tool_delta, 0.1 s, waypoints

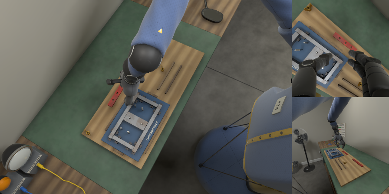R -125 864 372, -23 97 12, -9 -14 99, 48, tips 0 -36 181, 15 34 183, -15 34 182. Base. Camera 992, -5 93 37, 100 5 0

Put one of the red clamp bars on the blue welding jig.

R500499500501500500604t500445496i500554496m500554496 B500500500
